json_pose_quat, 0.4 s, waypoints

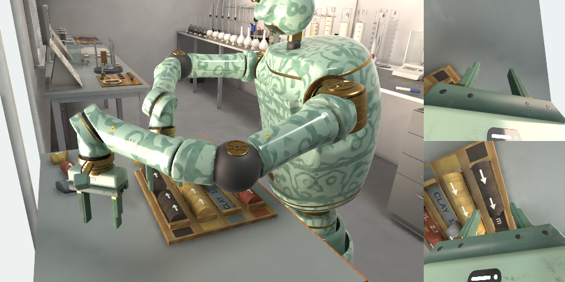R 497 101 74, -2 20 -98, 99 12 1, 66. L 644 244 82, 2 5 -100, 90 -43 0, 62. Base. Camera 544 888 526, -19 -90 -39, -98 20 2
{"right": {"position": [0.497, 0.101, 0.074], "rotation": [0.075, -0.658, -0.746, -0.071], "gripper": 0.066}, "left": {"position": [0.644, 0.244, 0.082], "rotation": [0.015, -0.844, -0.535, -0.021], "gripper": 0.062}, "base": [0.000, 0.000, 0.000]}

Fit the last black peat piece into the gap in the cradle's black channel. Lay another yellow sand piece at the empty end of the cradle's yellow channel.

{"right": {"position": [0.524, 0.056, 0.075], "rotation": [0.048, -0.845, -0.527, -0.077]}, "left": {"position": [0.645, 0.243, 0.082]}}
